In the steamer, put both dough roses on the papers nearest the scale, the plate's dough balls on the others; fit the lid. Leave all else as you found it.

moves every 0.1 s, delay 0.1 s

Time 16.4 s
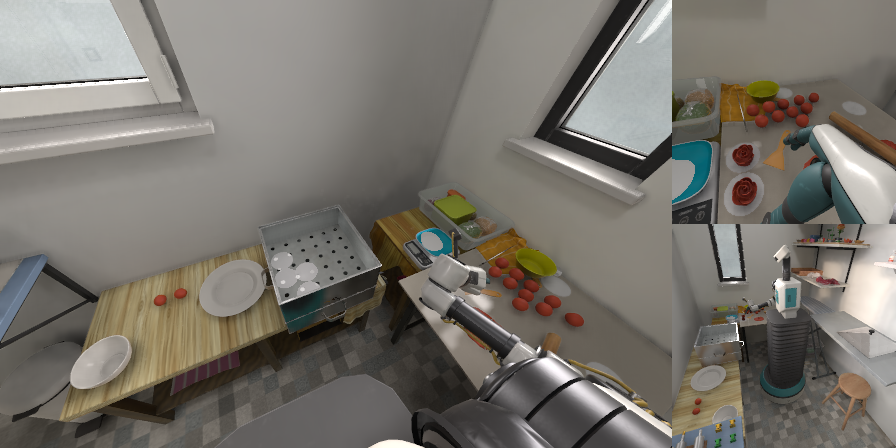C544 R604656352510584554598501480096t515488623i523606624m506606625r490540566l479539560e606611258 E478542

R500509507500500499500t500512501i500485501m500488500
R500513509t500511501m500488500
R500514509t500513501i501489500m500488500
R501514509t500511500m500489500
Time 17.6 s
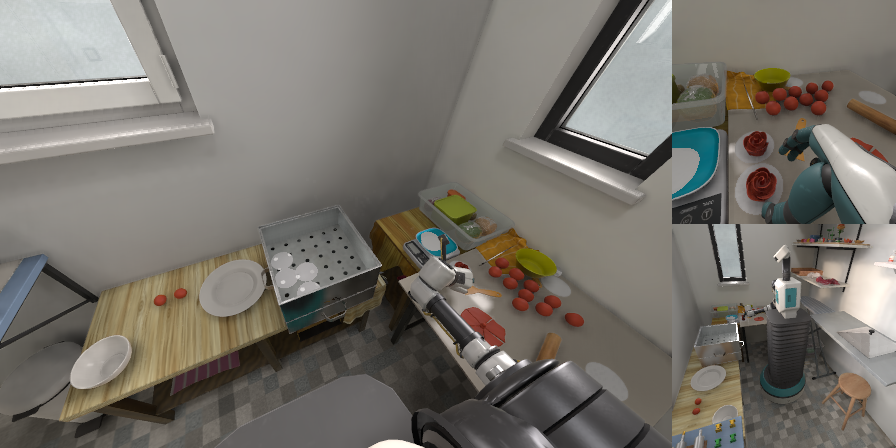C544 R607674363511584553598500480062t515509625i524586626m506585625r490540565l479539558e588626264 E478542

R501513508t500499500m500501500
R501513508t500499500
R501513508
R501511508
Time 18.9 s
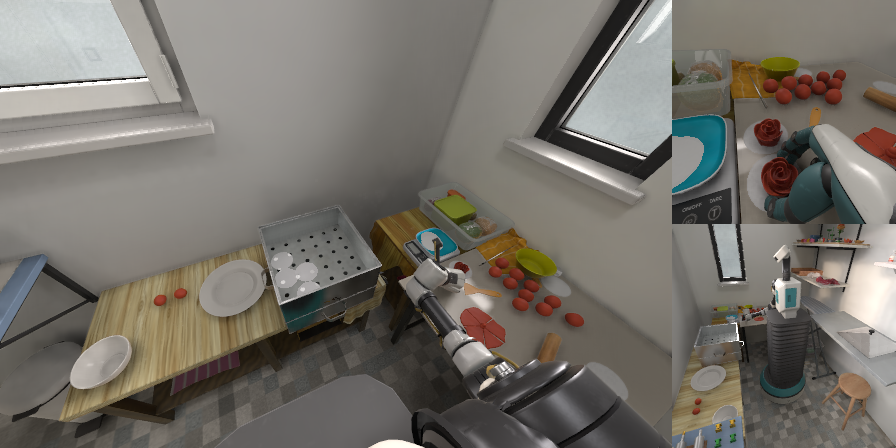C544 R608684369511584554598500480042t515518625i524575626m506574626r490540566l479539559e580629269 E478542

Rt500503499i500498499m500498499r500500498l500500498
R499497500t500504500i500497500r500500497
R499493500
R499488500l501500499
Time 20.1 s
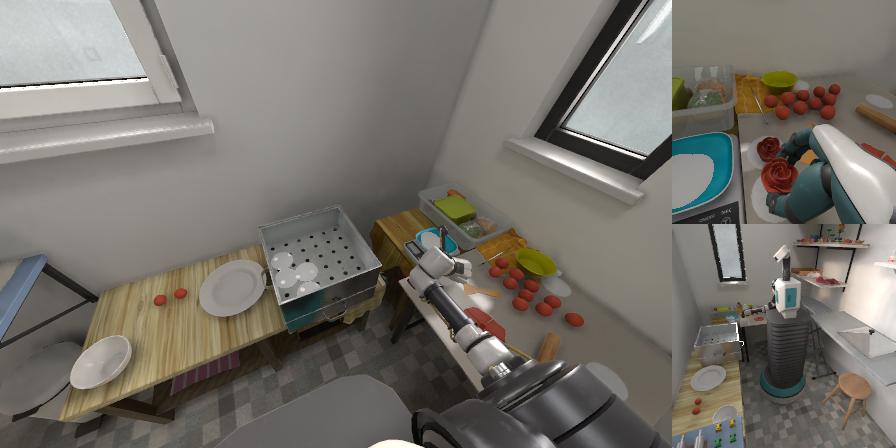C544 R608669369511584553598500480037t515520624i524573626m506572625r490540563l479539557e588624269 E478542

Ri500498500m500498500
hold
Rt500503500m500498500
Ri500498500m500498500
hold
R500498499m500497499
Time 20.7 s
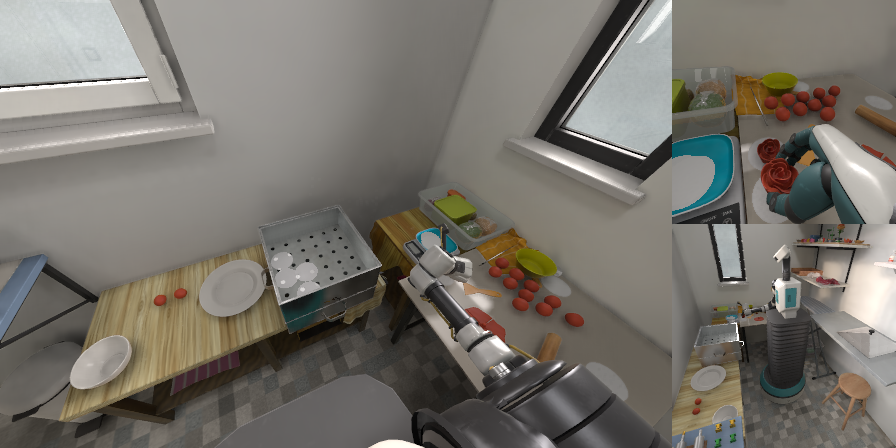C544 R608669369511584553598500480033t515522625i524570626m506570625r490540563l479539557e588624269 E478542

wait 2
Rr500500501l500500501
Rm500499500
hold
R497497499500499499500
R493496498500496499500r500500501
R486493498500492500500
R480490498500487501500
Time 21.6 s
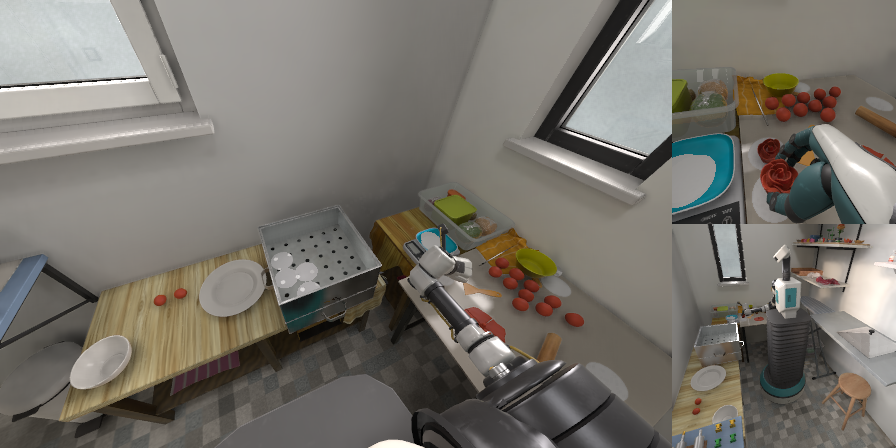C544 R606668369510584553599499484033t515522625i524570626m506570625r490540564l479539558e589624267 E478542

R475488497501484501500
R472488496500482500500l500500501
R470487497500481500500
R470487498500480500500
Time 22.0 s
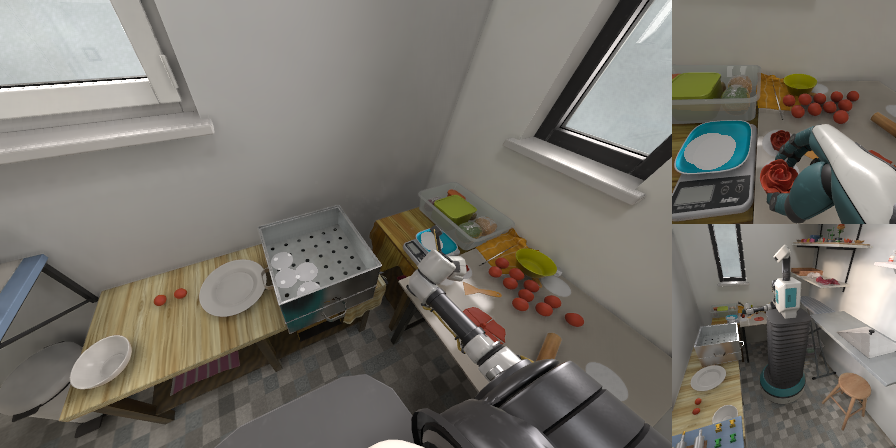C544 R595664368496584554600500507033t515522625i524570626m506570625r490540565l479539558e593623261 E478542

R470488498500480501500
R469488497500480501500
R469488497500481501500i500499500
R469488498501481500500
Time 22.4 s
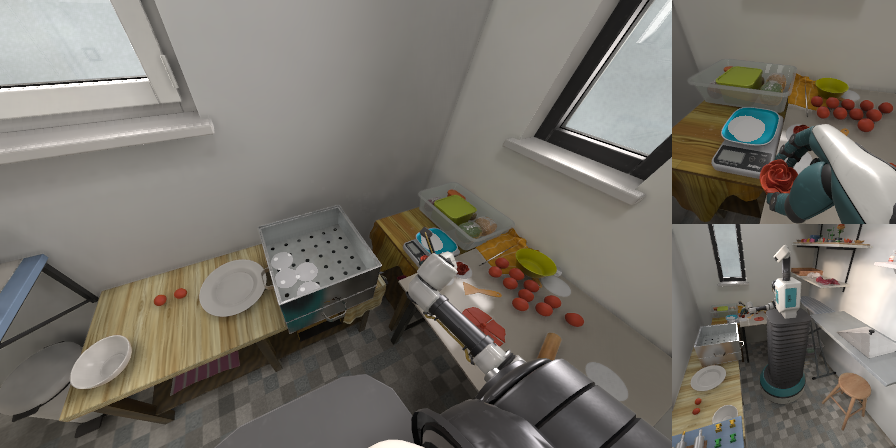C544 R582659367481584551594500535032t515522625i524570626m506570625r490540565l479539559e597620257 E478542

R469489498500481500500
R470490498500480501500
R469490498500480501500
R469491498500481500500
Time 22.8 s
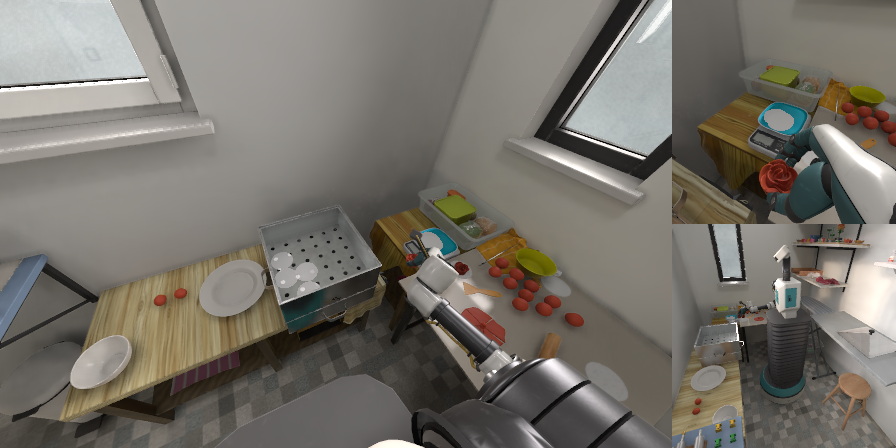C544 R569655366467584544580501560032t515522625i524570626m506570625r490540565l479539559e599619256 E478542

R469491498500481500500
R469491499500480501500
R469491499500480501500
R469491499500481501500
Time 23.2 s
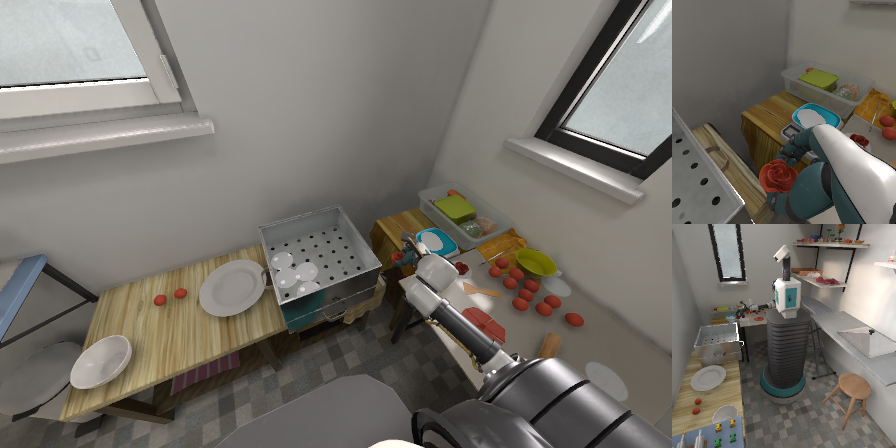C544 R556652364456584532560501580032t515522625i524570626m506570625r490540565l479539559e599619257 E478542

R468492498500481501500
R468493498500481500500
R468493499500481500500
R468493499500480500500m500498500
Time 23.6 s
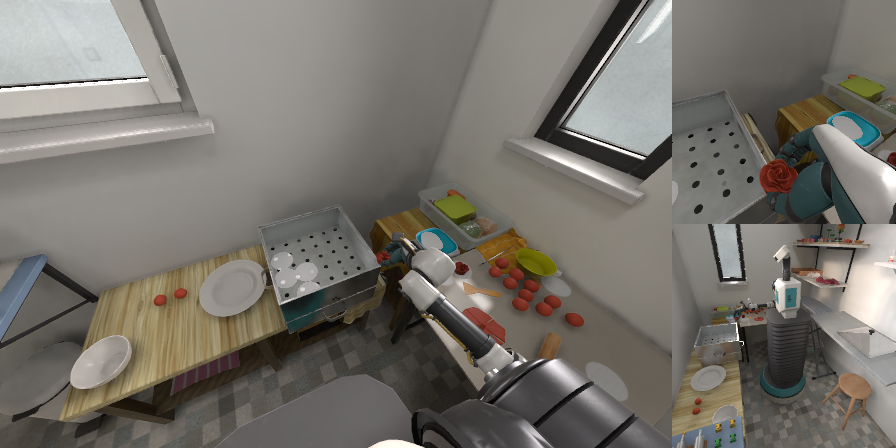C544 R543649363448583519536501593032t515522625i524570626m506569625r490540565l479539559e594622260 E478542

R468494499500480501500
R468494498500480501500
R469494498500481500500i500499500
R469495499500481500500
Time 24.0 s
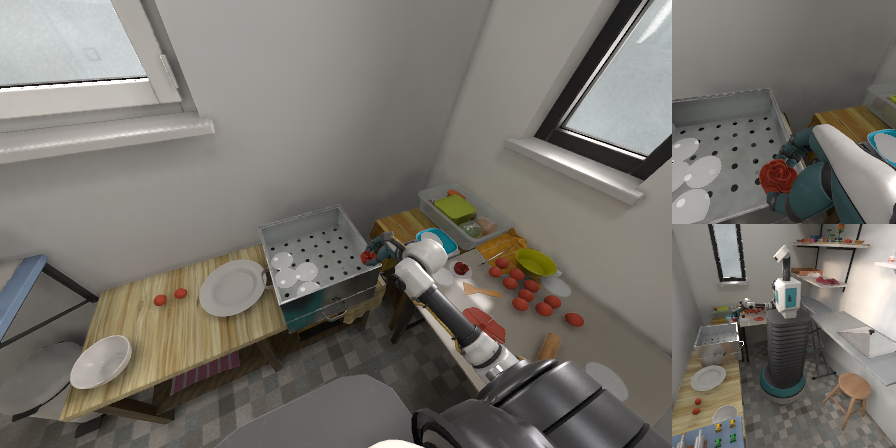C544 R529647362444583503508501600032t515522625i524570626m506569626r490540565l479539559e588625265 E478542

R468496499500481500500
R468496499500481500500
R467495498500480501500t500502500
R468496498500480501500
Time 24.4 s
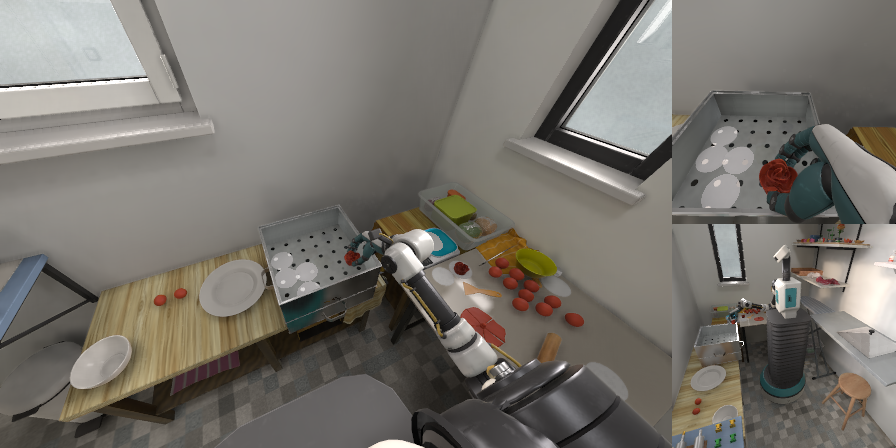C544 R516646361445583488481501598031t515522625i524569626m506569625r490540565l479539559e577629272 E478542

R468496498500480500500i500499500
R467497498500481500500
R467497498500481501500t500502500m500498500
R468498498500481501500
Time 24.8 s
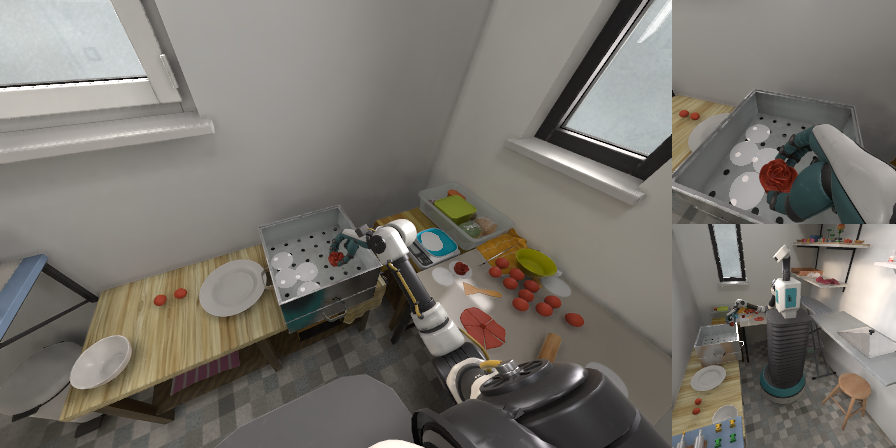C544 R503645360450582473454501589031t515523625i524569626m506569626r490540565l479539559e562631280 E478542

R468498498501481500500t500503499i500498499
R468499498501481500500
R471501498500482500500
R476503498500483500500
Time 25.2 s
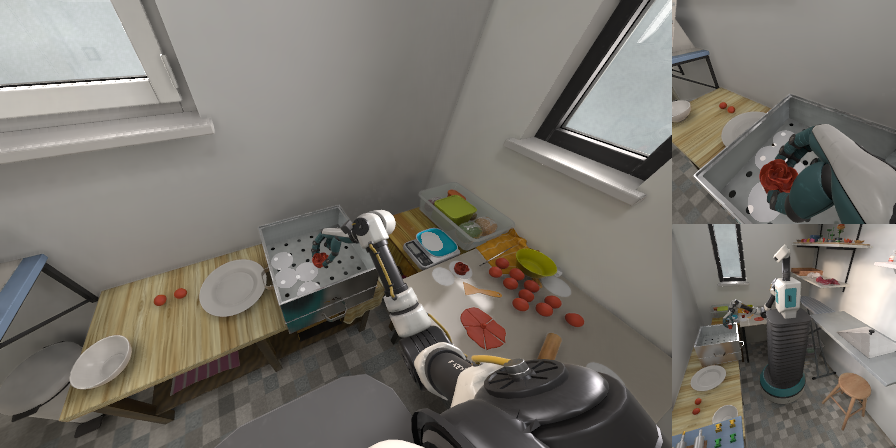C544 R490646359459582461431500572029t515524624i524568625m506568626r490540565l479539559e547630288 E478542

R482505498500487500500
R488505498500491500500t500502500
R491511498500495500500
R491520499
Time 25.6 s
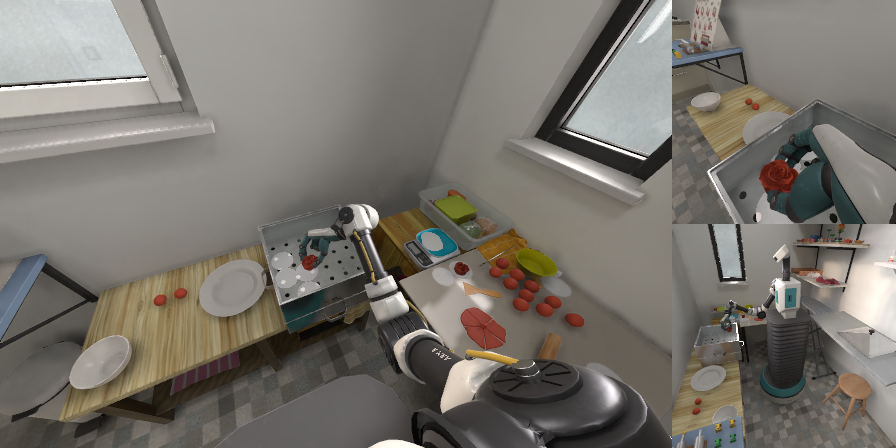C544 R484648358467582454419501559029t515524624i524568625m506568626r490540565l479539559e540627292 E478542

R492531498
R496539499501500500500
R499544499
R501545499
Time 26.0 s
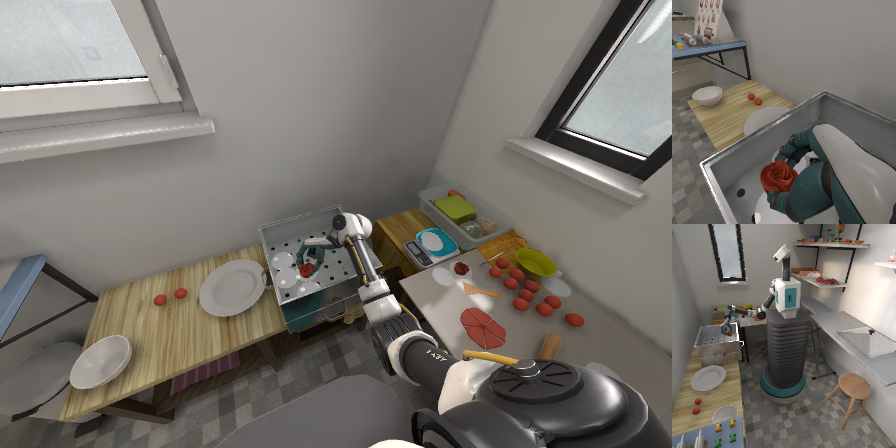C544 R482663358467582453419500558029t515524624i524568625m506568626r490540565l479539559e538628290 E478542

R501543499
R500539499
R499532499
R500521499
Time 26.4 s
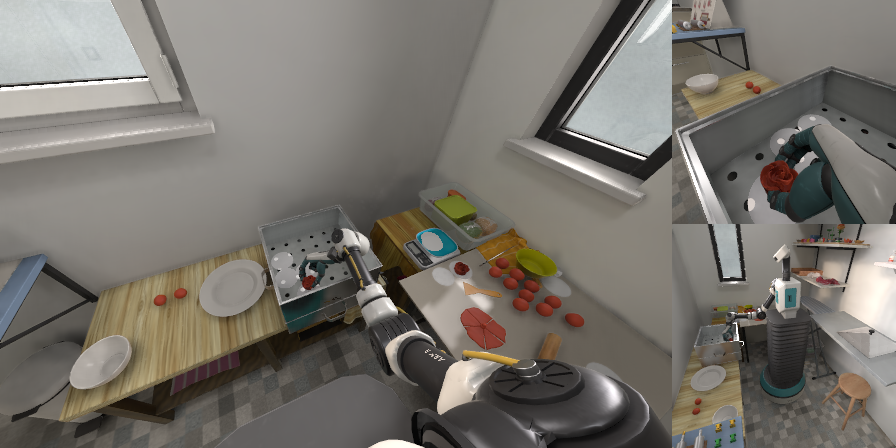C544 R482681358467582453419500558028t515524624i524568625m506568626r490540565l479539559e536627292 E478542

R500514499
R500511499
R500509499
hold
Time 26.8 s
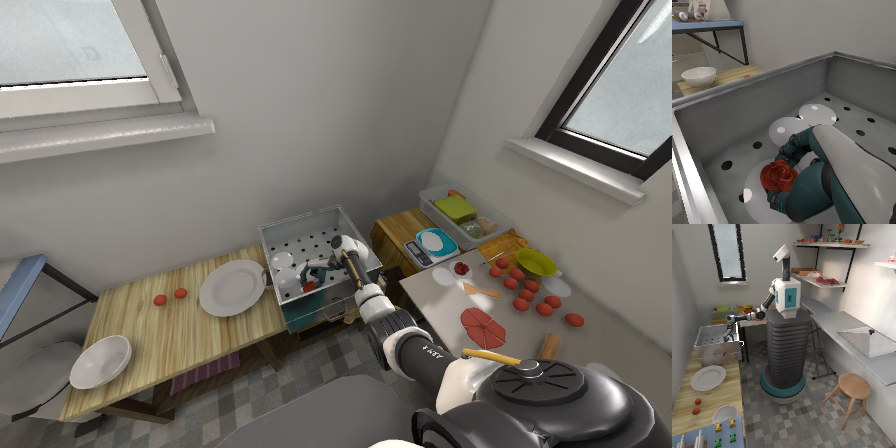C544 R482688358467582454419500558028t515524624i524568625m506568626r490540565l479539559e535626293 E478542

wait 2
Rt500501500i499501501m501500500
Rt500495500i500506501m500506500r500500501
Rt499489500i500512500m500513500l500500501
Rt499488500i500513500m500514500
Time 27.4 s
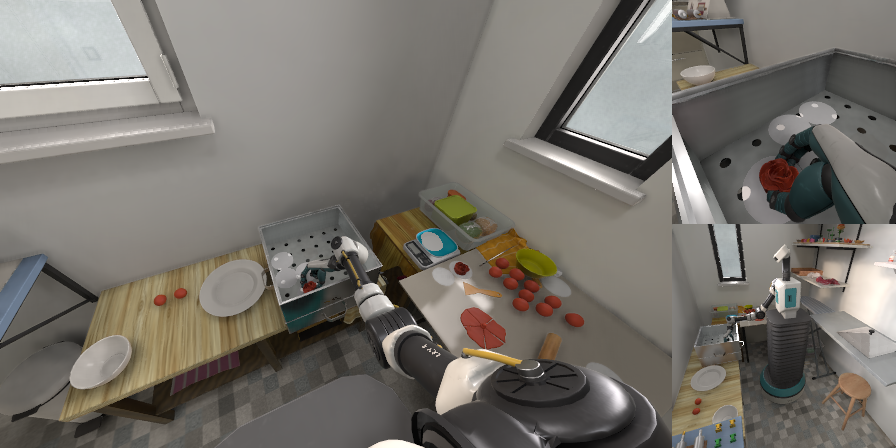C544 R482689358467582454419500558034t516522625i524571626m506571626r490540565l479539559e535626293 E478542

Rm500512500
Ri500504500m500508500
hold
hold
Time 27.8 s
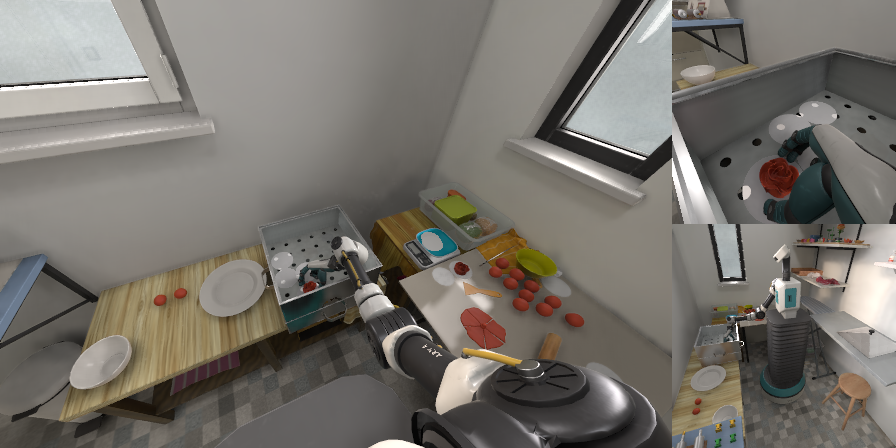C544 R482689358467582454419500558057t515512625i524583626m506585625r490540566l478539560e535626293 E478542

R499494499
R499487499m500500499
R499479499m500498500
R500473499m500497500
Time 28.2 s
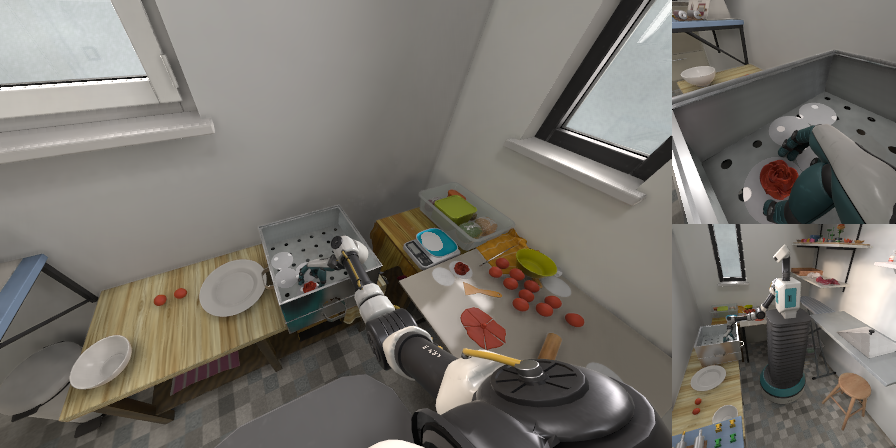C544 R482686358467582454419500558058t515511624i524583626m506586625r490540566l478539560e536627292 E478542

R500465499
R499456499
R499449499
R500446500
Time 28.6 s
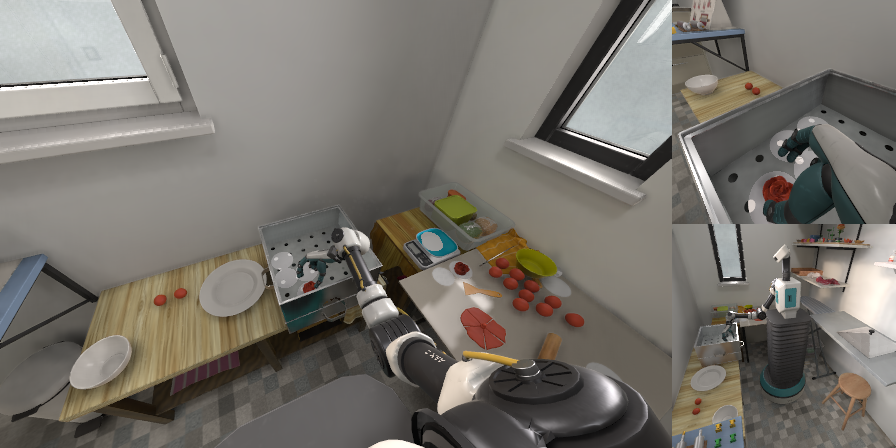C544 R482670358467583454419500559057t515511624i524583626m506583625r490540566l478539560e538629290 E478542

R503451501t500497500i500502500m500502500
R507461504
R511471506499502500500
R515480508499507500500
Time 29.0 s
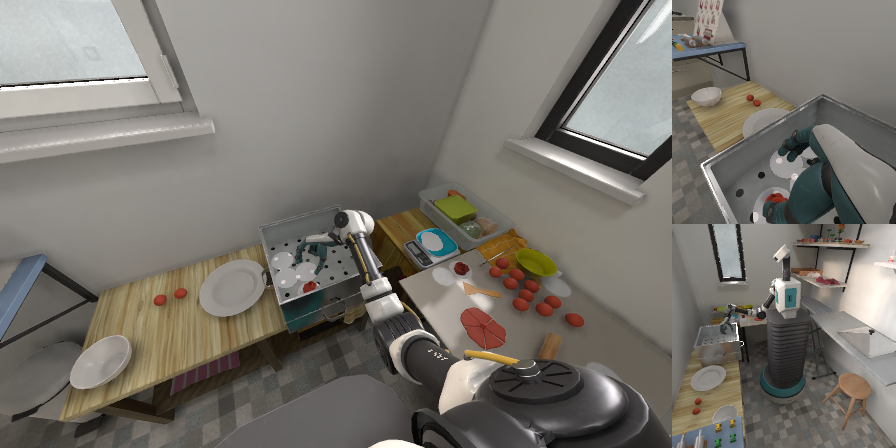C544 R484652359467583454419500559061t515509625i524584626m506585625r490540566l478539560e541627293 E478542

R522486512500512500500
R533490518500516500500
R542493523500518500500
R546495524500518500500
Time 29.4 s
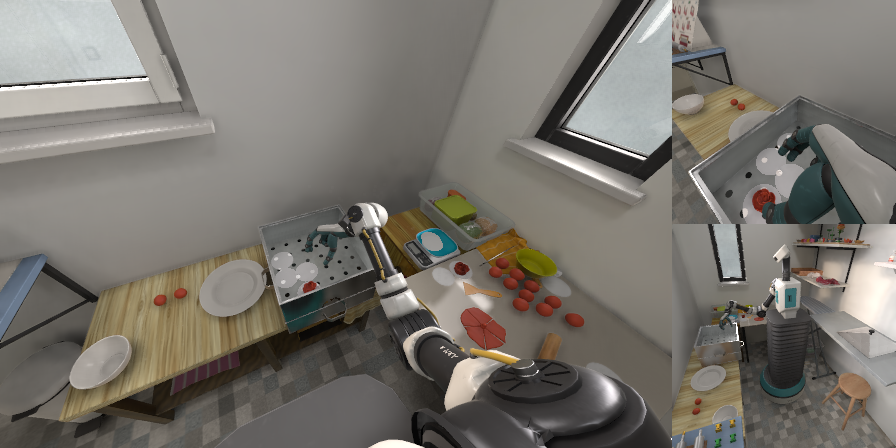C544 R495647366459582461431501573061t515508624i524585626m506585625r490540566l478539560e554626293 E478542

R548497523500519500500
R547497520500519500500
R548498517500519499500
R548499515500519499500
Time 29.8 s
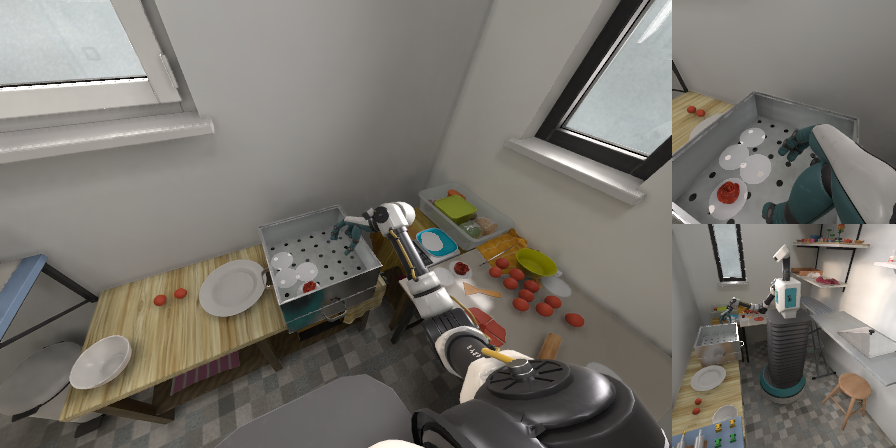C544 R514646376450582473454501589061t515508624i524585626m506585625r490540566l478539560e571623291 E478542

R549500513500519499500
R550500511501519500500
R550500509501519500500
R549501507500519499500
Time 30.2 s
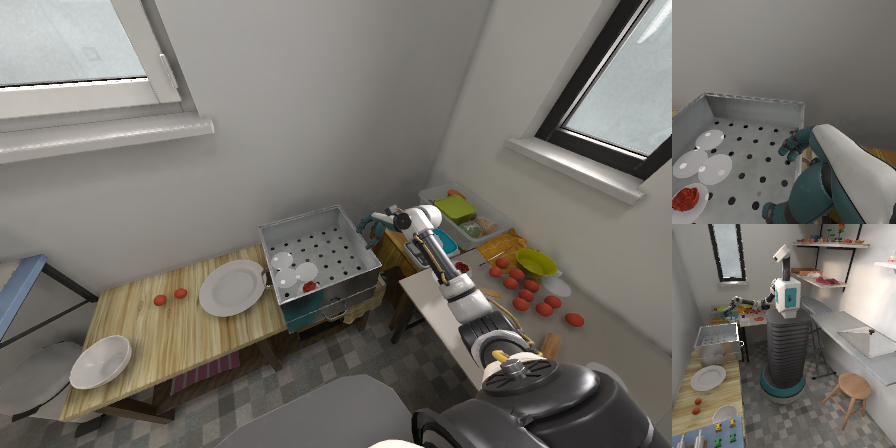C544 R535647383445583488479501598061t515508624i524585626m506585625r490540566l478539560e588617286 E478542

R549502505500520499500
R549503503500520499500
R548504502500519499500
R546504500500518500500
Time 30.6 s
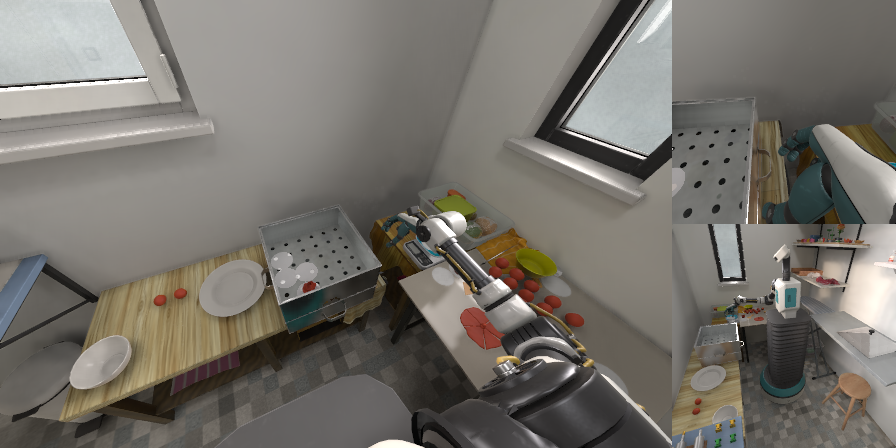C544 R556648386444583503508501600061t515508624i524585626m506585625r490540566l478539560e601608280 E478542

R544504498501518500500
R544504496501518499500
R544505495500519499500
R545506494500519500500
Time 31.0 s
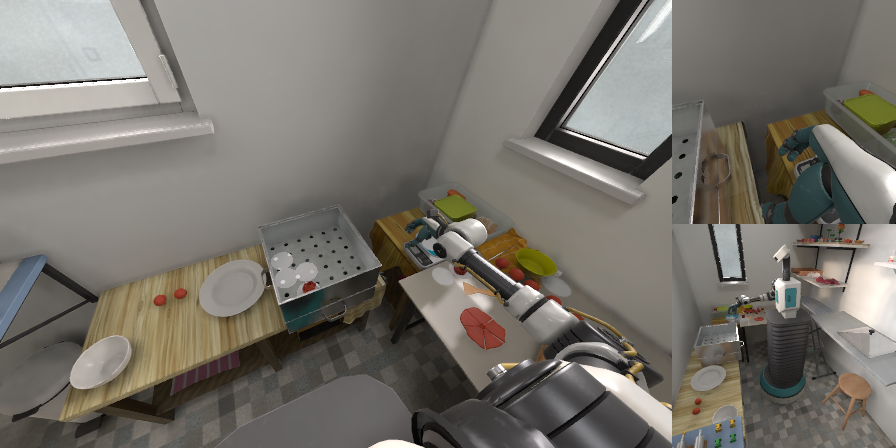C544 R575651386448583518533501594061t515508624i524585626m506585625r490540566l478539560e610599274 E478542

R541506493500518500500
R537506492500517500500
R534505490500517500500
R535506488500518500500
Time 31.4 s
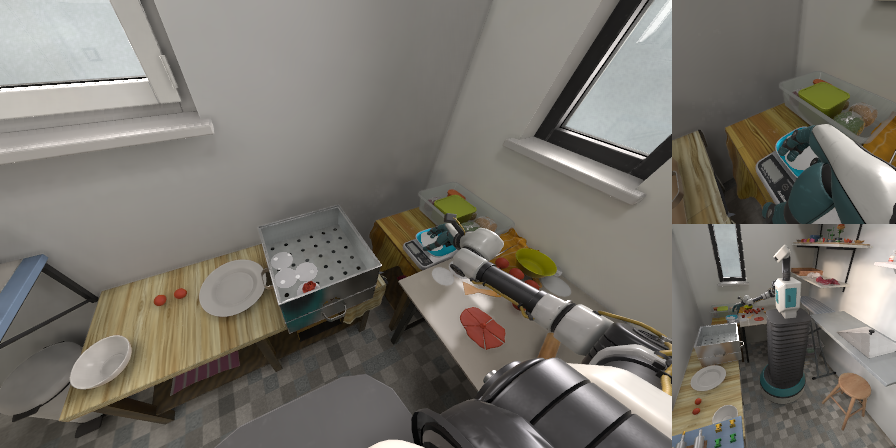C544 R592654384454583530556501583061t515508624i524585626m506585625r490540566l478539560e616592271 E478542

R536507487500519499500
R537508485500520499500
R535508483500520500500
R532508482500518500500
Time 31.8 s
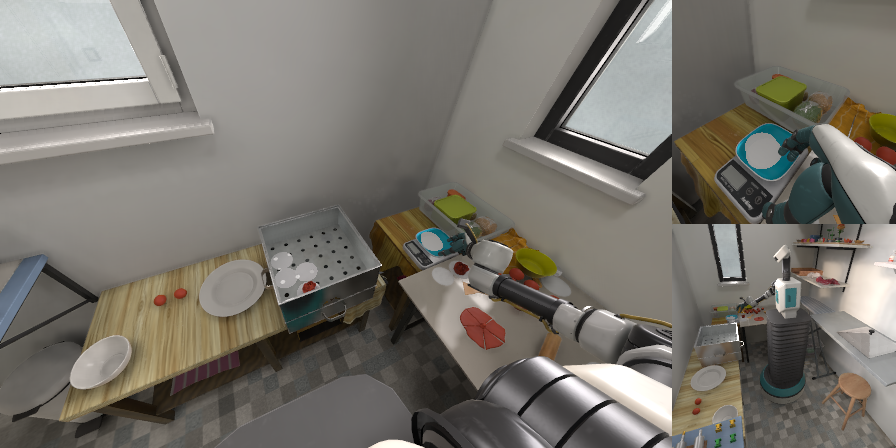C544 R608658379465584541576500564061t515508624i524585626m506585625r490540566l478539560e619586269 E478542

R530508481500518500500
R529508479500519500500
R527508479500519500500
R524508480500517500500
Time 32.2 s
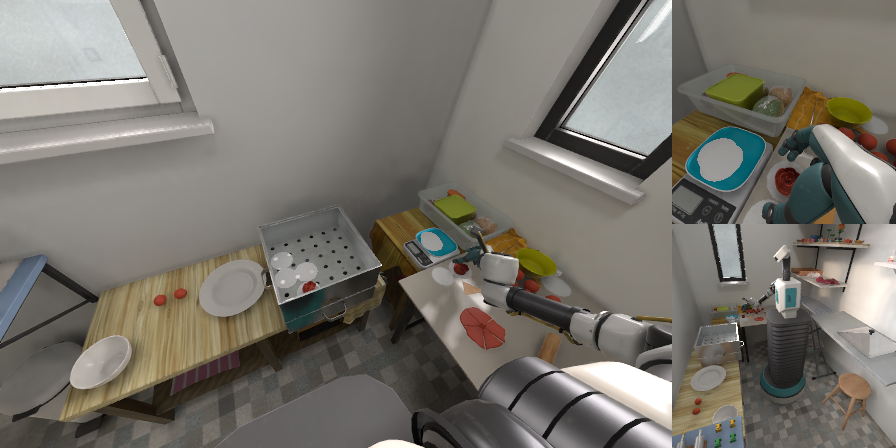C544 R622662372477584549591500542061t515508624i524585626m506585625r490540566l478539560e620583267 E478542

R519506483500514499500
R514504487500510499500
R508501492500506500500
hold
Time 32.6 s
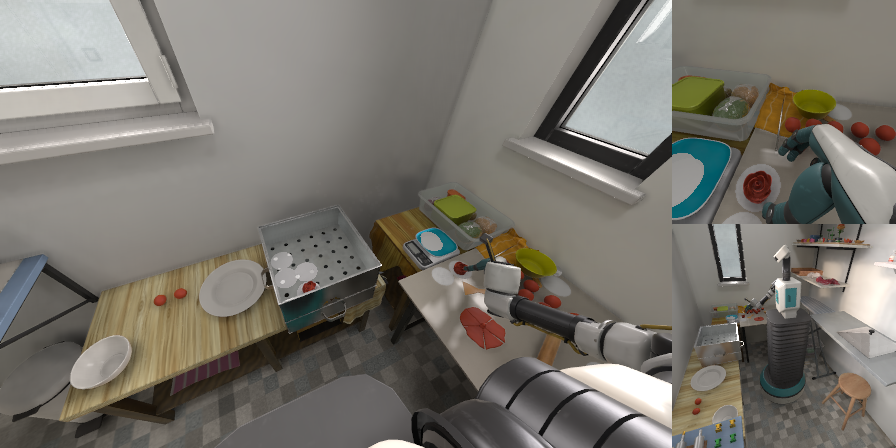C544 R630666366487584553597500525061t515508624i524585626m506585625r490540566l478539560e620584265 E478542

hold
hold
hold
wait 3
R498504504
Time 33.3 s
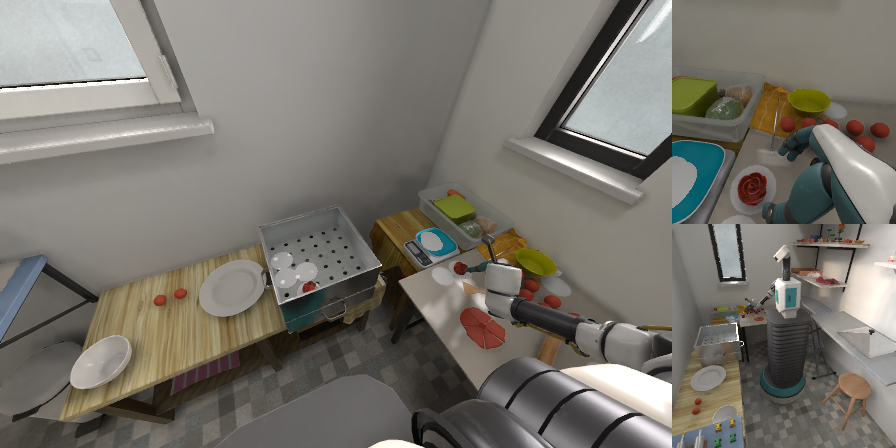C544 R630666366487584553597500524061t515508624i524585626m506585625r490540566l478539560e620584265 E478542

R497512509
R495522514500501500500
R494528518
R493528518
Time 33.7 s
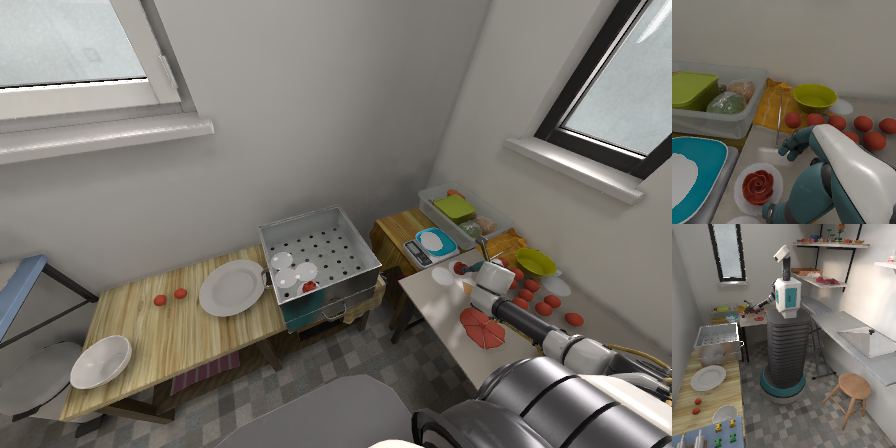C544 R629674371487584553597500523061t515508624i524585626m506585625r490540566l478539560e609606264 E478542

R494522515
R496516510
R497511507
R499506504
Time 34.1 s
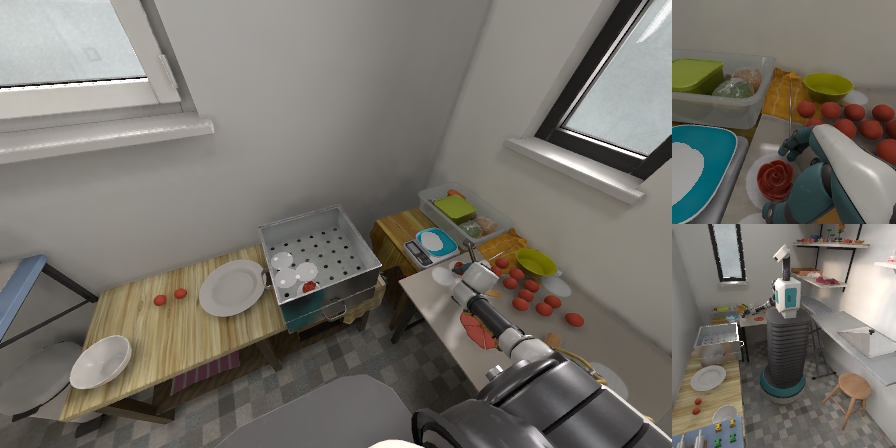C544 R628683376487584553597500523061t515508624i524585626m506585625r490540566l478539560e598616269 E478542

hold
hold
Rt500505500i500496500m500495500
Rt500512500i500489500m500488500
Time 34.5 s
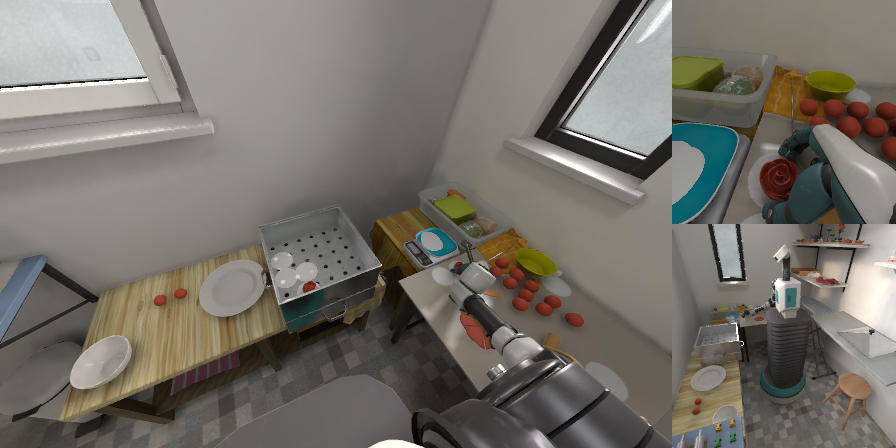C544 R628683377488584553597500523059t515509625i524584626m506584625r490540566l478539560e597617270 E478542

Ri500489500
Rt501503500i500499500m500499500l501500499
Rt500501500i500497500m500497500l501500500
Rt500501499i500496499
